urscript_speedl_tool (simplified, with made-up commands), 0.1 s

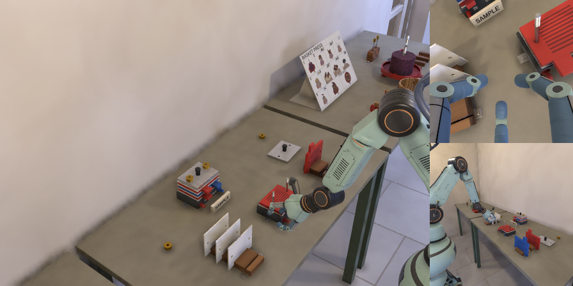R 190 1161 1223, -53 73 43, 81 58 3, 42, tips 0 -29 147, 25 14 147, -25 15 147. Base. Camera 1269, -1 57 82, 100 2 0

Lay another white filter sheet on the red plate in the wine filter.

speedl(in_tool([-0.103, -0.163, -0.004, -0.23, -0.86, -0.13]), a=5)
rq_move(179)
set_thumb([0.000, 0.000, 0.000])
set_index([0.000, 0.000, 0.000])
set_middle([0.000, 0.000, 0.000])
set_base([0.000, 0.000, 0.00])
